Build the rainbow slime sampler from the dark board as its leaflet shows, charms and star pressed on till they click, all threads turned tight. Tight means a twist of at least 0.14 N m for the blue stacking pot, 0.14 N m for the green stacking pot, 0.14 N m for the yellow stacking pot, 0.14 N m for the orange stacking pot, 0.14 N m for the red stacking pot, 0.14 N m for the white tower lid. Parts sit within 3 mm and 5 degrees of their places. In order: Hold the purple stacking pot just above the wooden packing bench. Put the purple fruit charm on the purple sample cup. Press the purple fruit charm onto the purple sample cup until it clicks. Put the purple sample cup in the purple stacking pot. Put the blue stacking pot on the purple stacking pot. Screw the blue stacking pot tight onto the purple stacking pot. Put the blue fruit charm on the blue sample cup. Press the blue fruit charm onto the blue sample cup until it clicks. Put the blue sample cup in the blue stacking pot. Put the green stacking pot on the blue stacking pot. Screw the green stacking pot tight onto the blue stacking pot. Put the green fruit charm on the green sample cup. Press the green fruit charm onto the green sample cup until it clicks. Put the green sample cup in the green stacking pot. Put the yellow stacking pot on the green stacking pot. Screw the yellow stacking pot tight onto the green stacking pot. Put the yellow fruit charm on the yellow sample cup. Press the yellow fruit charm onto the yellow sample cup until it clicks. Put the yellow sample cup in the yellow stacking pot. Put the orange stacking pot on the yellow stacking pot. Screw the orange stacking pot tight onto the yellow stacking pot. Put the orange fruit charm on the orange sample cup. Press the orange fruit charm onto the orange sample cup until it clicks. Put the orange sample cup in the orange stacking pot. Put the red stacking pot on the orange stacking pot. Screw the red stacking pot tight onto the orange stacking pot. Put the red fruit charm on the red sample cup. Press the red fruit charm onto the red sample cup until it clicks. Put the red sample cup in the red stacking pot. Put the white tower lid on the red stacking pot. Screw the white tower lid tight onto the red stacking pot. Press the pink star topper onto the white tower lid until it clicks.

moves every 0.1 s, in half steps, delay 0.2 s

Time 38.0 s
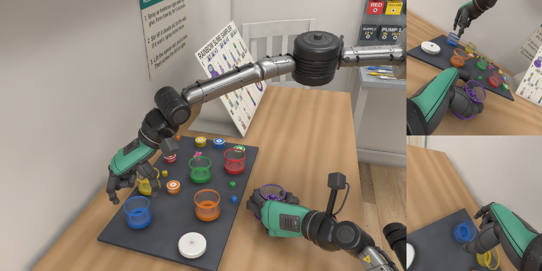C532 R458621378502600500402502481045t515505625i515588625m506543574r490540566l478539559e558561418 L534632387498538593600499502041t515484624i524430625m507426625r490457555l478458551e588616265

hold
R503518499499502502500
R503534499
R502540501499500502500
R499532502
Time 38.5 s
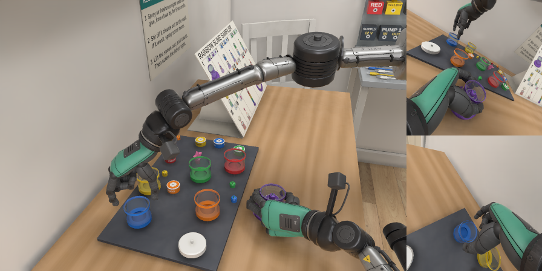C532 R458622378500600500402500482045t515505625i515588625m506543574r490540566l478539559e558562418 L534632387498538593600499502041t515484624i524430625m507426625r490457555l478458551e588615265

R502520501
hold
hold
R500498500
hold
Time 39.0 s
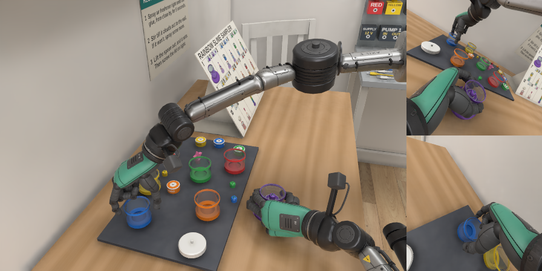C532 R458629378500600500402499482045t515505625i515588625m506543574r490540566l478539559e559566418 L534632387498538593600499502041t515484624i524430625m507426625r490457555l478458551e588615265

Rt500502500i500498500
Rt500504500i500496500
Rt500504500i500495500
Rt500504500i500495500
Rt500503500i500495500
Rt500503500i500495500
Rt500503500i500495500
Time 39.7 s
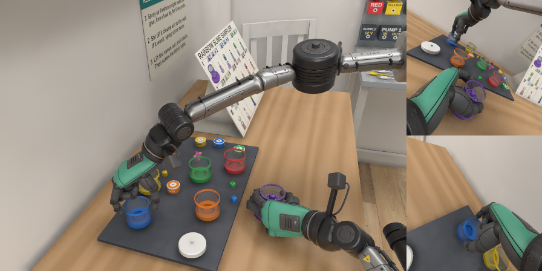C532 R458629378500600500402500482038t515510625i515582625m506543574r490540566l478539559e558566418 L534632387498538593600499502041t515484624i524430625m507426625r490457555l478458551e588615265

Rt500503500i501500500
Rt500503500i501496500 Lt503475495m499512496
Rt501511499i502488498m500500497r500501498l501500498
Rt502517498i502481497r500500497
Rt501518498i501482497m500500497r500500497l501501497
Rt501520497i501481496m500500497r500500497
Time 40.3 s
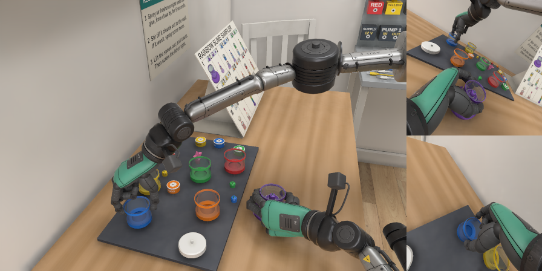C532 R458629378500600500402500482034t515512625i515579626m506543574r490540566l478539559e558566418 L534632387498538593600499502041t515484624i524430625m507426625r490457555l478458551e588615265

Rm500500497r500500497l501500498
Rm500500497r500500497l500500498
Rm500500497l500500498
Rm500500497r500501497l500500498
hold
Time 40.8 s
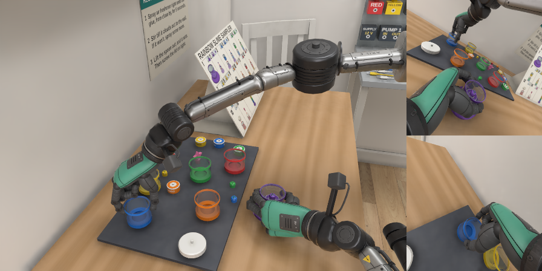C532 R458629378500600500402500482032t515513624i515577625m507543568r490540561l479540555e558566418 L534632387498538593600499502041t515484624i524430625m507426625r490457555l478458551e588615265

Rm500501497r500501498l500501498
hold
R500496500
Rm500501499r500501499l500501499
hold
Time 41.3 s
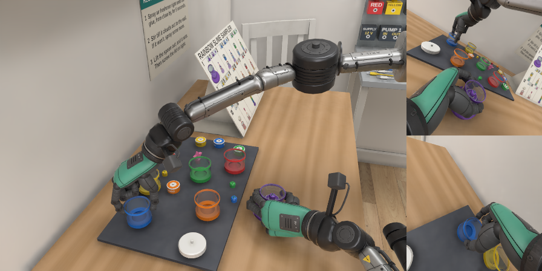C532 R458629378500600500402500482033t515513624i514577625m507544563r490541557l478541552e558566418 L534632387498538593600499502041t515484624i524430625m507426625r490457555l478458551e588615265

hold
R504478500r499501499
R512458499500496500500
R530452504500476500500e511470555
R554458504500450500500e519478579 Lt504471494i498515496m499514496
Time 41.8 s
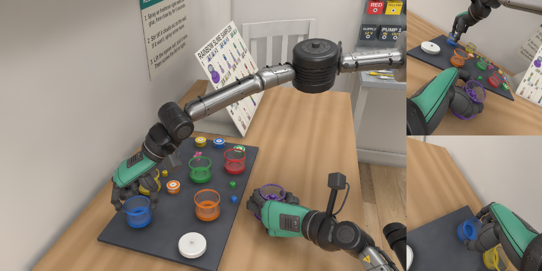C532 R458629378500600500402500482033t515513624i514577625m507545563r490542556l478542551e558565419 L534632387498538593600499502041t515484624i524430625m507426625r490457555l478458551e588615265

R576462509501430498500e528490592 Lt504468492i498517495m499515495
R590462507499418497500e532502585 Lt504469493i498516495
R595468507499414497500e533512572 Lt504468492i498517495
R593472506498414499500e529514554 Lt504465490i498519494m499517494
R595480507499414497500 Lt504468492i498517495m499515495
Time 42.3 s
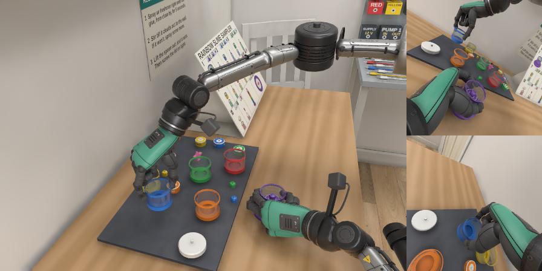C532 R473617379500600500420500440033t515513624i514577625m507545563r489543556l478542551e564561438 L534632387498538593600500502040t515484624i524430625m507426625r490457555l478458551e588616265

R595482507499414497500 Lt504466492i497518495m499516495
R598484506499412497500 Lt503474495i498514496m499513496
R597484508499412497500 Lt504472494i498515496m499514496
R597484508500412496500e504500506 Lt504468492i498517495m500516495
R597484508500412496500e501494503 Lt504464490i498519494m500517494
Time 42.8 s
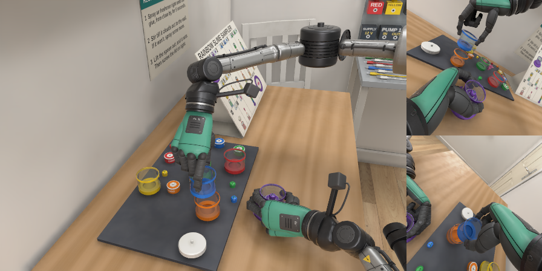C532 R498611381499600500484500401033t515513624i514577625m507545563r489543556l478542551e570564449 L534632387498538593600500502040t515484624i524430625m506426625r490457555l478458551e588615265

R595484507502412496500e500496500 Lt504465490
R595488507501414498500e497502496
R589496506500418496500e499502497 Lt503472494i498515496m499514496
R580504506500428496500e499502497 Lt503476495i498513496m499512496
R552514503502452496500
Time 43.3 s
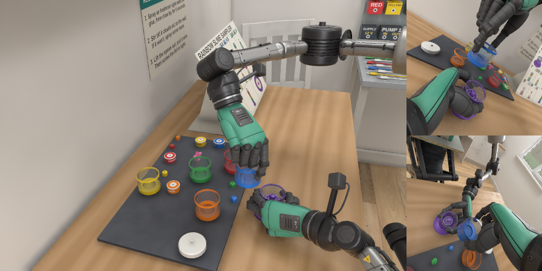C532 R522607383499600500558501418033t515513624i514577625m507545563r489543556l478542551e571564451 L534632387498538593600500502040t515483624i524431625m507426624r490457555l478458551e588616265

R526518502501476498500 Lt503473494i498515496m499513496
R511514501501490498500 Lt503470493i498516495m499515495
R504508500501496498500 Lt504467492i498518495m499517495
Lt504465490i497519494
Lm500517494
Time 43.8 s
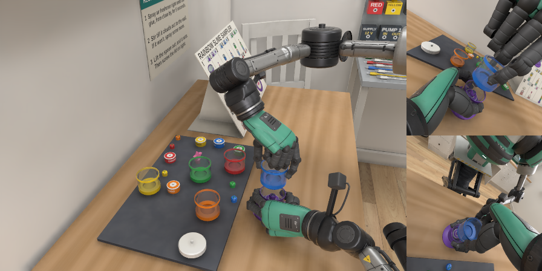C532 R534610384500600500584500445033t515513624i514577625m507545563r489543556l478542551e572565451 L534632387498538593600500502040t515484624i524430625m506426625r490457555l478458551e588615265

hold
hold
R502510501
R503522504
R503528504497500501500
R501522503
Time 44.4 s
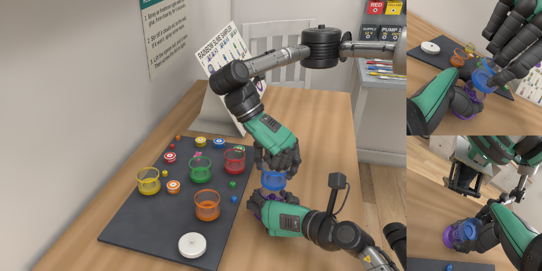C532 R534611384501600500584500446033t515513624i514577625m507545563r489543556l478542551e571566450 L534632387498538593600500502040t515483624i523430625m507426625r490457555l478458551e588615265

R500518500
R500514500500504500500
R501508498500528500500
R502502501500558500500e533498541
R502502501500584500500
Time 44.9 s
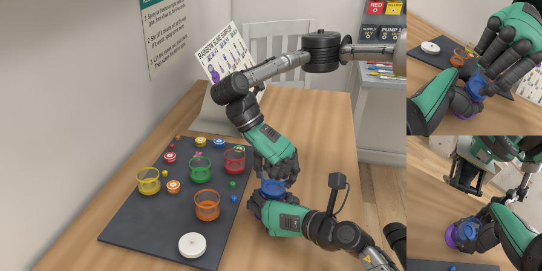C532 R535617385500600499584499446033t515513624i514577625m507545563r489543556l478542551e572569451 L534632387498538593600500502040t515483624i523430625m507426625r490457555l478458551e588615265

R502502501499600502500
R502502501499608502500e573492565
R502502501499608502500
R503502499500604500500
R503502499497600501500
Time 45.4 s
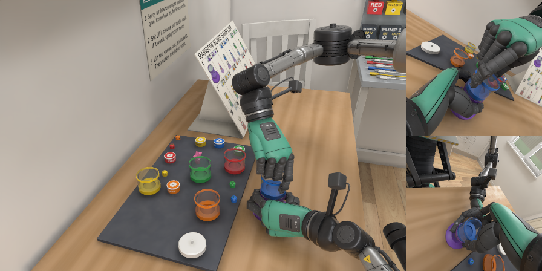C532 R534617385499600500524500403033t513513624i514577625m507545563r489543556l478542551e586568465 L534632387498538593600500502040t515483624i523430625m507426624r490456555l478458551e588615265

R503502499497598501500e541482525
R503502499499594502500
R503502499500592500500
R503502499500596500500
R503502499502600501500t505519498i503480497
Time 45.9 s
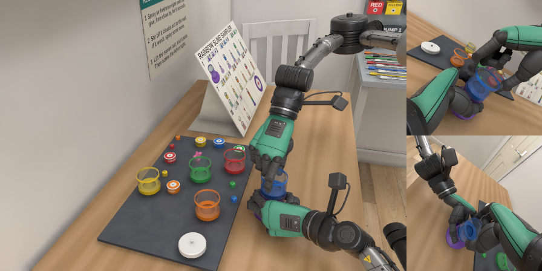C532 R534617385500600500439500420033t513513624i514577625m507545563r489543556l478542551e598564473 L534632387498538593600500502040t515483624i523430625m507426624r490456555l478458551e588615265

R503502499501604503500
R501502498501608503500
R501502498502608501500
R501502498502608501500
R501502498502610501500e416504413
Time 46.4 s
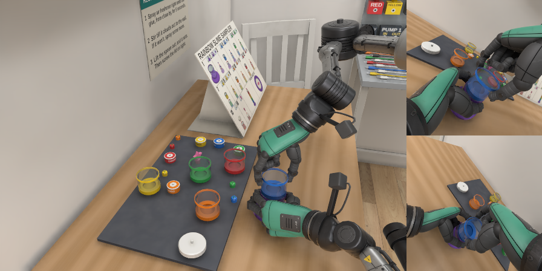C532 R535618385500600500401500488032t513514624i515579625m507545563r489543556l478542551e588568467 L534632387498538593600500502040t515483624i523430625m507426624r490456555l478458551e588615265

R502502496503610499500e421470412
R502502496503608499500e431430414
R501500498503604499500e447416422
R500500500503592499500e464432433
R498500499501572498500e479458452
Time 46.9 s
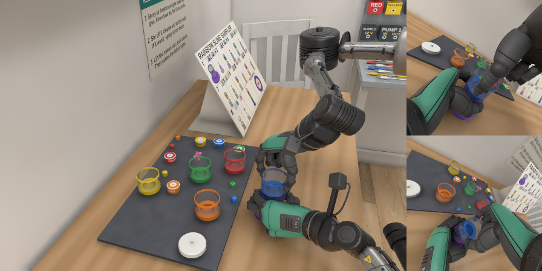C532 R535618385500600499443500582032t514515625i515579626m507545563r489543556l478542551e569564447 L534632387498538593600500502040t515483624i523431625m507427624r490456555l478458551e588615265

R500500500501540498500
Lt502469492i499517495m499515495
Lt502472494i499515496m499514496
R500500500500500500500 Lt502469493i499516496m499515496
Lt502472494i498514496m499514496
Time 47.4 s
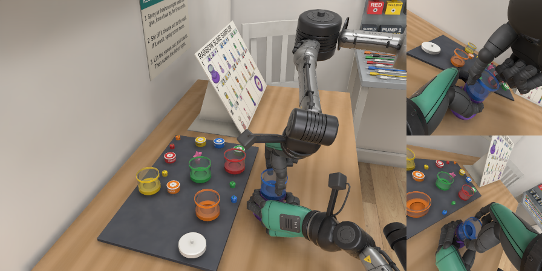C532 R535618385500600500491500600033t515514625i515579626m507545563r489543556l478542551e564554437 L534632387498538593600500502040t515483624i523430625m507426624r490456555l478458551e588615265

Rt502511498i501486498 Lt502469492i498516495m499515495
Rt500503500i500497500e498490495 Lt502475495i498513497m499512497
Rt500499500i500501500
Rt500499500i500501500 Lt502472494i498514496m500514496
R500500500t500498500i500501500 Lt503469492i498516495m500515495
R500500500t500497500i500502500 Lt503471494i498515496m500514496
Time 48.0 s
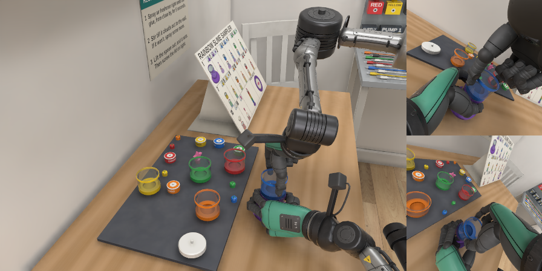C532 R535618385500600500491500600035t515513625i515580626m507545563r489543556l478542551e564553437 L534632387498538593600500502040t515484624i524430625m506426625r490456555l478458551e588615265

Rt500494500i500506500m500499503r500499502l500499501 Lt502475495i499513496m499512496
Rt500493500i500508500m500499506r501497503l501498505 Lt502474495
Rt500495500i500505500r500498506l500499503 Lt502475495i498513497
Rt500498500m500500506r500499504l501499505
Rm500500505l501499504 Lm500512497
Rm500499505r500500502 Lt503472494i499514496m500513496
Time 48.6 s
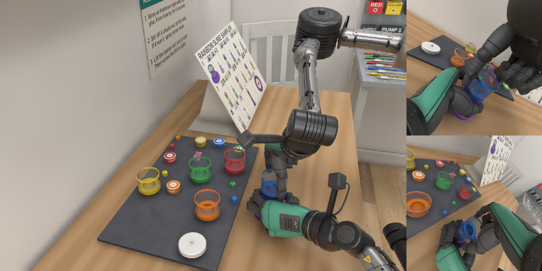C532 R535618384500600500491500600046t515505625i515589626m507544568r490540561l478541555e564553437 L534632387498538593600500502040t514484624i524431625m506426625r490456555l478458551e588615265

Rr500500502l500499502 Lt503468492i498516495m500515495
R500498500r500500502 Lt503473494i498514496m500513496
R500498500500492500500r500500502l500500501 Lt502475495i498512497m500512497
R500498500500466500500r500500502e507484513
R502500501500436500500
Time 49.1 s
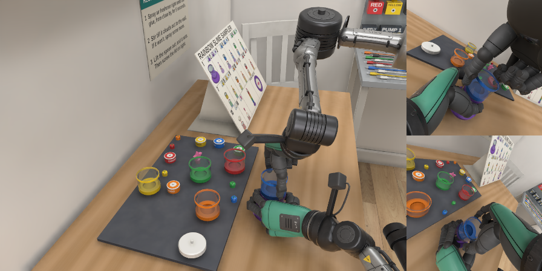C532 R535618384500600500490500600046t515505625i515589626m506543574r490540564l478539559e564553437 L534632387498538593600500502040t514484624i524431625m506426625r490456555l478458551e588615265

R502500501500412500500
R502500501500398500500e538474559
R500498500500394500500
R503498499500392500500
R503498499500392500500e573494583
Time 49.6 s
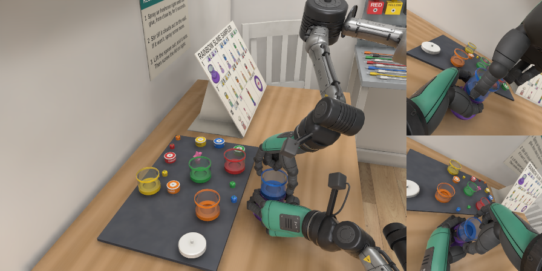C532 R534618385500600501429500570046t515505625i515589626m506543574r490540566l478539559e569548445 L534632387498538593600500502040t514484624i524431625m506426625r490456555l478458551e588616265

R503500499498392499500
R500498500498392499500e583506570
R500500500498396499500
R500498500498404499500
R499500502498412499500
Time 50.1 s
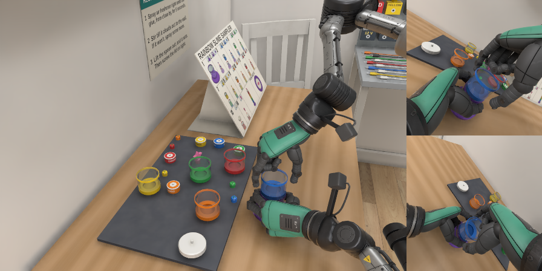C532 R535618384500600501402500480046t515505625i515589626m506543574r490540566l478539559e587547465 L534632387498538593600500502040t514484624i524431625m506426625r490456555l478458551e588616265

R499500502498418499500e522498513
R499498502496424498500
R497496501496426498500
R498498499498422499500e484538496
R498500499498414499500e471556490
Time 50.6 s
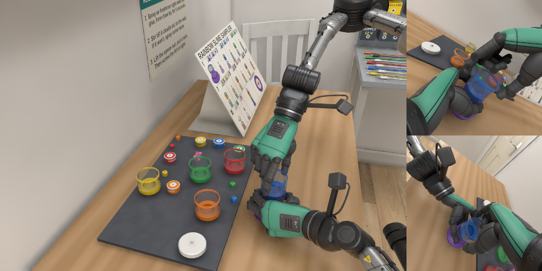C532 R535618385500600502438501422046t515505625i515589626m506543574r490540566l478539559e596548471 L534632387498538593600500502040t514484624i524431625m506426625r490456555l478458551e588615265

R499500502498408499500
R499498502498400499500
R500498500499394497500 Lt503475495m499512496
R501498498501392498500e427512437
R498498499501396498500
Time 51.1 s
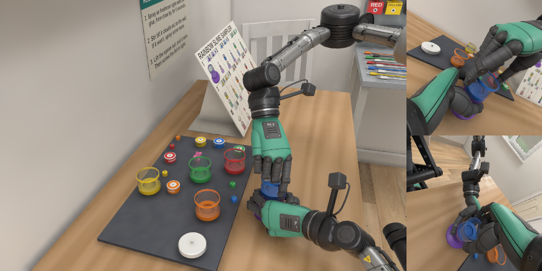C532 R535618385499600500521500402046t515505625i515589626m506543574r490540566l478539559e588557467 L534632387498538593600500502040t514484624i524431625m506426625r490456555l478458551e588616265

R498498499501410498500e443500436 Lt503471494i499515496m499514496
R500500500501432498500 Lt503468492i498516495m500515495
R500500500502464501500 Lt504464490i498518494m500517494
hold
Lt504466491i498517495m499516495
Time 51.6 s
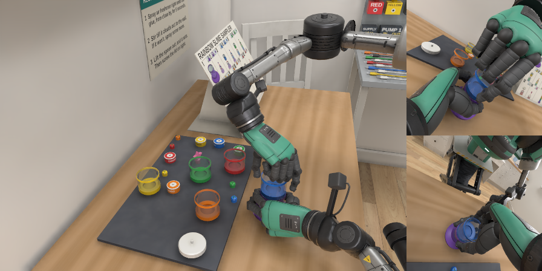C532 R535617384500600498581499442046t515505625i515589626m506543574r490540566l478539559e572559452 L534632387498538593600500502040t515484624i524431625m506426625r490456555l478458551e588615265

Lt503475495i498512497m499512497
Rt500503500i500497500 Lt503473494i498513496m499513496
Rt500504500i500496500 Lt503470493i498515496m499514496
Rt500504500 Lt503466491i498517495m499516495
Rt500504500i500496500 Lt504465490i498518494m500517494
Rt500503500i500496500
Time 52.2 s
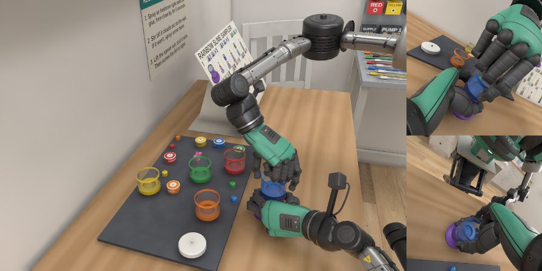C532 R535618384500600499584500446042t515507625i515586626m506543574r490540566l478539559e572559451 L534632387498538593600500502040t515484624i524431625m506426625r490456555l478458551e588615265

Rt500503500i500496500
Rt500503500i500496500
Rt500499500i500495500
Rt500498500i500495500
Rt500505499i500495499
Rt501513499i501488498m500500497r500501498l501500498 Lt503467491i497517495
Rt501520498i502482497r500500497 Lt502475495i498513497m499512496
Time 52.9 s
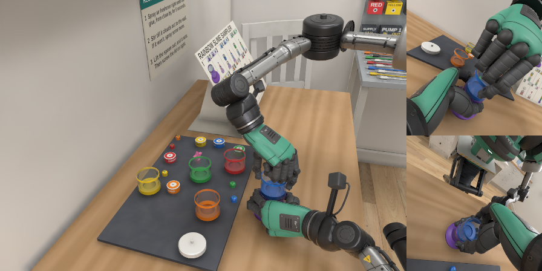C532 R535618384500600499584500446036t515510625i515578626m506543574r490540566l478539559e572559451 L534632387498538593600500502039t515483624i524431625m507427625r490456555l478458551e588615265

Ri502482497m500500497r500500497l501501497 Lt502474494m499513496
Rt501520497i502480496m500500497r500500497 Lt502470493i498515496m499515496
Rm500500497r500500497l501500498 Lt503467492i498517495m499516495
Rm500500497r500500497l500500498 Lt503465490i498518494m499517494
R502498501
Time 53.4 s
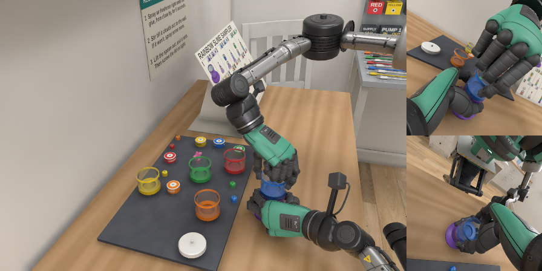C532 R534618384500600499584500446033t515512624i515577625m507543570r490540562l479540556e572559451 L534632387498538593600500502040t515483624i524431625m506426625r490456555l478458551e588615265

R502498501500510500500m500500497r500501497l500500498
R500498500500536500500
R500500500500566500500m500500497r500501498l500501498e538496546
R502500501500590500500
R502500501499604502500
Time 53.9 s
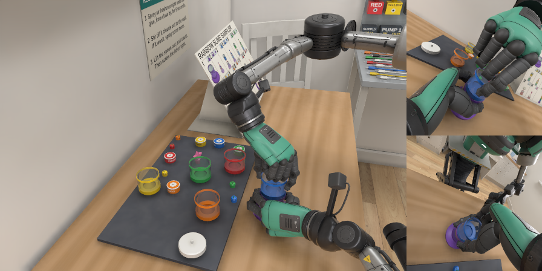C532 R534618384500600500578500437033t514512624i515577625m507543566r490541558l479540553e573560453 L534632387498538593600500502039t515483624i525431625m506427625r490456555l478458551e588615265

R502500501499608502500m500501499r500501499l500501499e573488563
R503500499497606501500
R503500499497600501500
R503500499499594502500t504519498m500501499r499501499e547478528
R503500499500588500500
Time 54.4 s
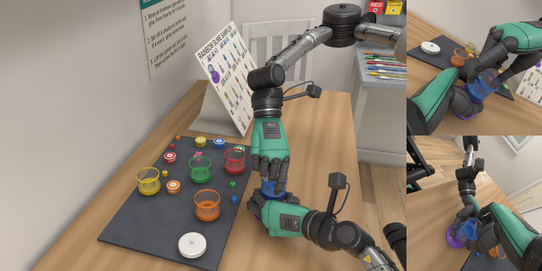C532 R534618385500600500491500400033t513513624i515577625m507544563r490542556l478542551e589557468 L534632387498538593600500502039t515483624i525431625m506427625r490456555l478458551e588615265

R503502499500582500500
R503502499500582500500
R504502500500586500500
R503502499501590503500
R501502498501596503500
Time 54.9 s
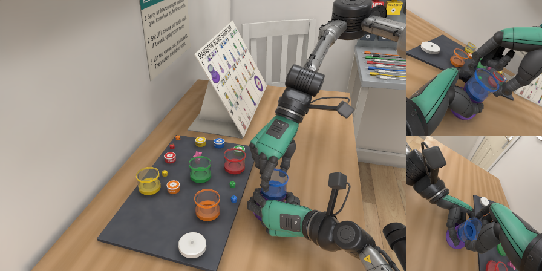C532 R534618385500600500424500435033t513513624i515578625m507545562r490543556l478542551e596553472 L534632387498538593600500502039t515484624i525431625m506427625r490456555l478458551e588616265

R501500498501604503500
R501502498502608501500e416498436
R501502498502610501500
R501500498502610501500e416502413
R503502499502608501500e426502412
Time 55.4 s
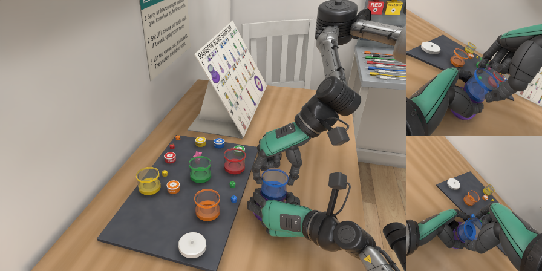C532 R534618385500600500402500519033t514513624i515578625m507545562r490543556l478542551e584554464 L534632387498538593600500502039t515484624i525431625m506427625r490456555l478458551e588615265

R501502498503608499500e436474408
R501500498503608499500e451444406
R501500498503598499500e467440419
R501500498503582499500e480446432
R503500499501552498500t507519497i501480496
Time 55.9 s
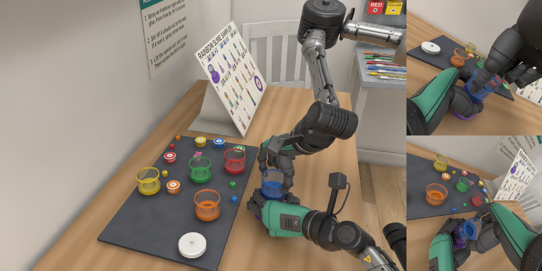C532 R534618385500600500460500592033t513513624i516578625m507545562r490543556l478542551e567549442 L534632387498538593600500502039t515484624i525432625m506427625r490456555l478458551e588616265

R501498498501522498500e496484480
R502500501
Rt510518498
R501500498500502500500t509516498i500483497
Rt504507500i500493500
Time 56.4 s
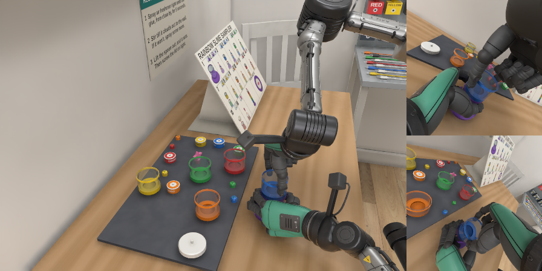C532 R535618385501600500490500599033t510514624i516578625m507545562r490543556l478542551e564541433 L534632387499538593600500501039t515484624i525432625m506427625r490456555l478458551e588615265

Rt499500500i500501500e500492496
Rt500499500
R502498501t500498500i500501500
Rt500497500i500501500
Rt500495500i500503500m500500501r500500501
R500500500t502493500i499507500m500499505r500497503l500500503
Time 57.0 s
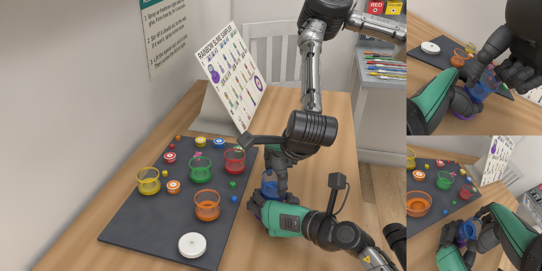C532 R535618384501600500490500600036t510512624i517581626m507545562r490543556l478542551e564540433 L534632387498538593600500502039t515484624i525432625m506427625r490456555l478458551e588616265

Rt504495500m500499506r500498506l501498505
Rm500500506r500499504l501497504
Ri499501500m500500506r500500502l501498504
Rt501500500m500499505r500501504e502490496
hold
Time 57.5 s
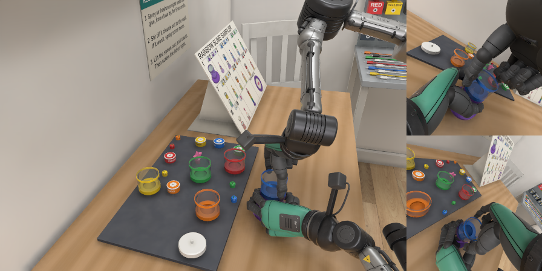C532 R535618385501600500491500600045t513506624i516588626m507544568r490540560l478540555e564540433 L534632387498538593600500502039t515484624i525432625m506427625r490456555l478458551e588616265

Rm500500502r500500502l500500502
R500498500r500500502e501494498
R500484500e504478496
R500468500r500500501e513458493
R503460499e513460495
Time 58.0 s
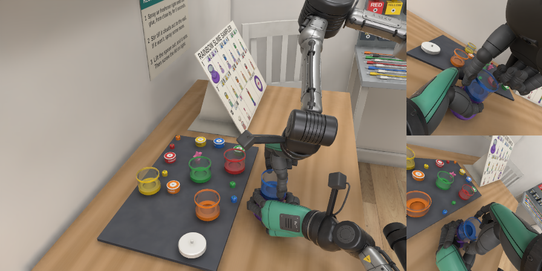C532 R535618385501600500491500600046t514505624i515588626m506544574r490541565l478539559e565539432 L534632387498538593600500502039t515484624i525432625m506427625r490456555l478458551e588615265

R503460499e513464495
R500472500e511472496
hold
hold
hold
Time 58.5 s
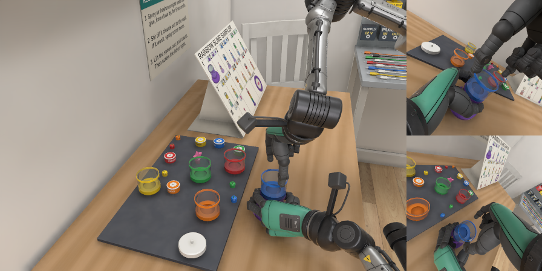C532 R535610384500600500491500600046t514505624i515588626m506544574r490541566l478539559e568529430 L534632387498538593600500502039t515484624i525432625m506427625r490456555l478458551e588615265

R487496505500498500500t500502501
R471494510499496502500t500508501i500494500
R451496518499494502500t500512500i500489500
R438502521500492500500t500509500i500489500
R437520523500492500500t500508500i500489500
